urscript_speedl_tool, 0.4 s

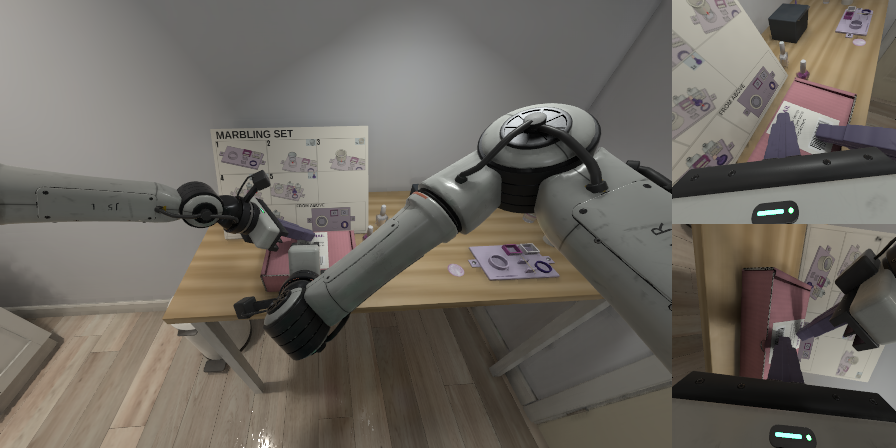R -55 411 339, -4 56 83, -3 -83 56, 0. L -69 406 410, 59 69 42, 58 1 -82, 0. Base. Head -4 42. Camera 488, 0 67 74, 100 0 0

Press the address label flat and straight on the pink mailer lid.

speedl(in_tool([-0.026, 0.053, -0.046, 0.00, 0.00, 0.01]), a=5) # right
rq_move(217) # right
speedl(in_tool([0.033, -0.007, -0.069, 0.00, 0.00, 0.00]), a=5) # left
rq_move(217) # left
set_base([0.000, 0.000, 0.000])
set_head([0.00, 0.00])
